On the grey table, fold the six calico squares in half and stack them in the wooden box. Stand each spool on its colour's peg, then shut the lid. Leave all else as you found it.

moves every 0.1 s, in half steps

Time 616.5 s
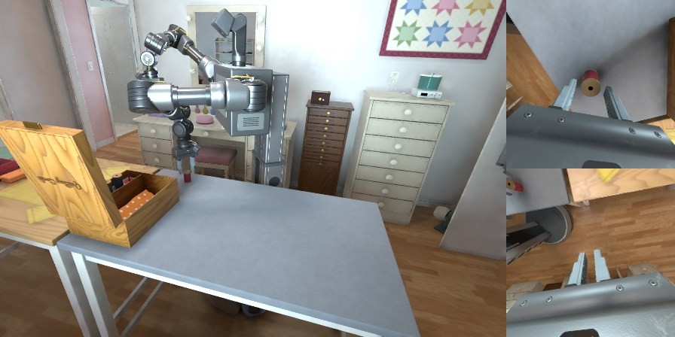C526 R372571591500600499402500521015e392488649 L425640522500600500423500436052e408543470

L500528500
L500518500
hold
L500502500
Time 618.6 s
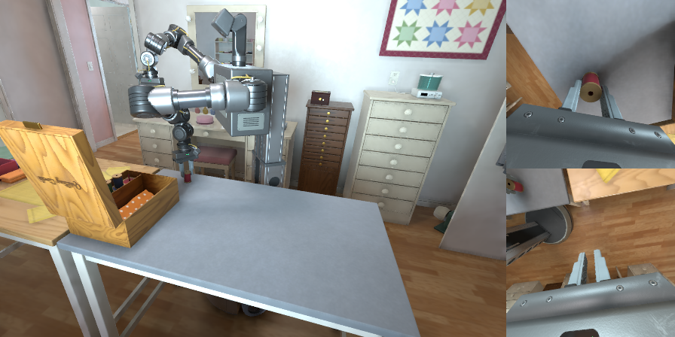C526 R372571591500600499402500521015e392488649 L425643522500600500423500436035e408547470

L500482500e497476501
L503462499
L503438499
L503422499
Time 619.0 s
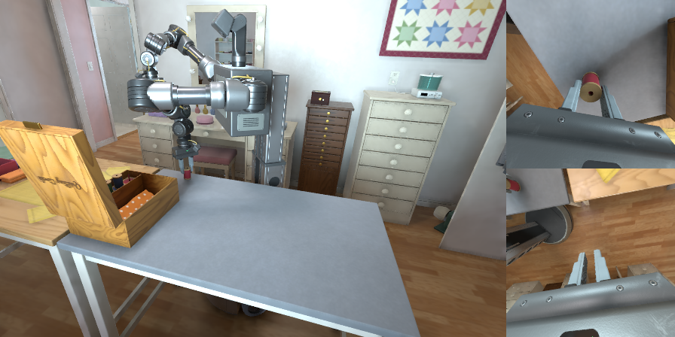C526 R372571591500600499402501521015e392489649 L425636521500600500423500436035e407540470

L499412497500498500500
L494412494500494500500
L483416488500488500500
L472422481501484498500
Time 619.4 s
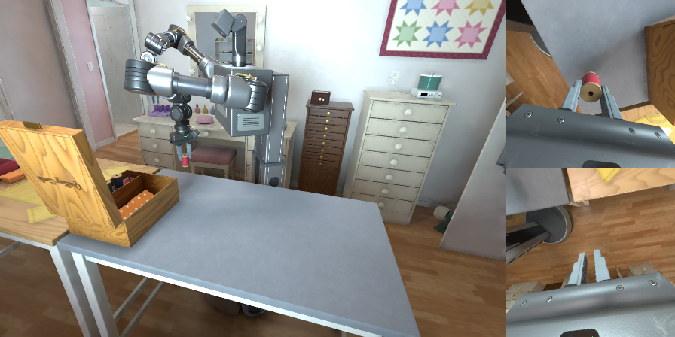C526 R372571591500600499402501521015e392489649 L424619520499600500426500433035e409525467

L463436471501478498500
L455452465500474500500e523454455
L453470464500470500500
L452484466500468500500
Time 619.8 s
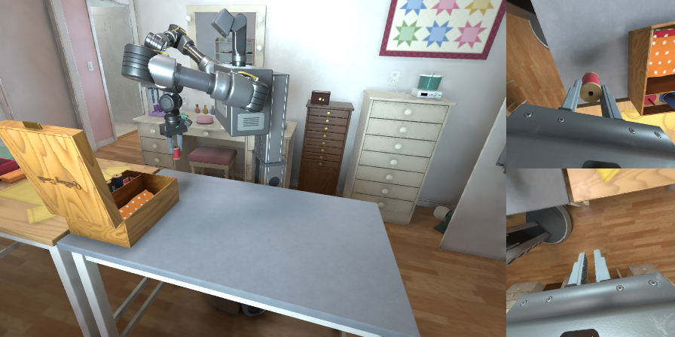C526 R372571591500600499402500521015e392488649 L416609514500600500438500421035e414516458

L449490463500466500500
L444492459499464502500
L441492454500464500500
L439494454498466499500
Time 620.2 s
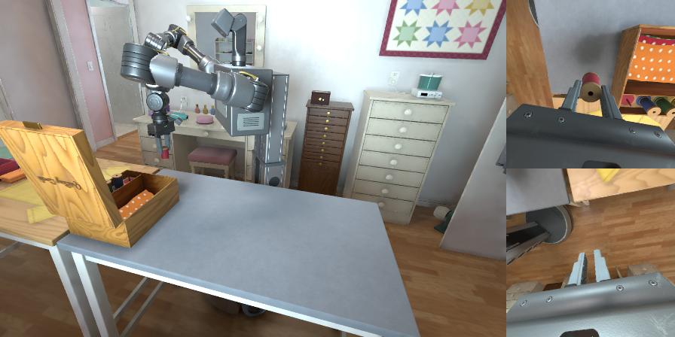C526 R372571591500600499402500521015e392488649 L405607506500600501459501409035e417516450

L439496454498466499500
L440498456499466502500
L437502453499470502500e508502482
L432504449499474502500e506502487
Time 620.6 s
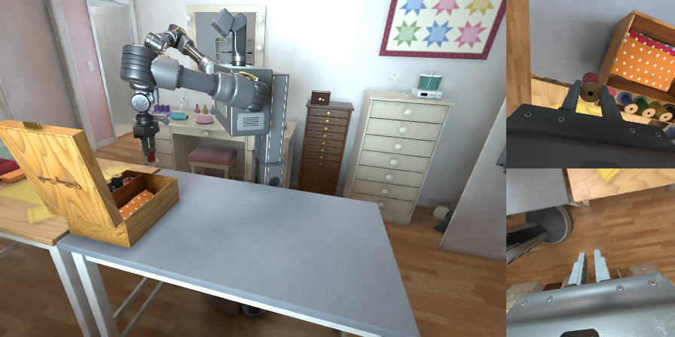C526 R372571591500600499402500521015e392488649 L393607497500600500481500402035e418517446

L429508446499476502500
L428510448499476502500
L435514452500474500500
L444518459500472500500
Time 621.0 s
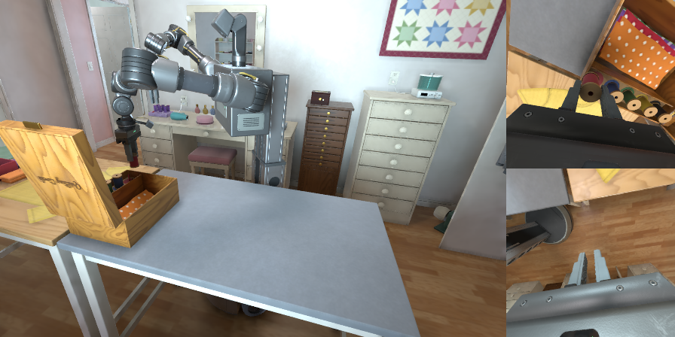C526 R372571591500600500402500521015e392488649 L379608486500600500498500400035e418519445

L466528475499480502500
L487532489499490502500
L498522499
hold
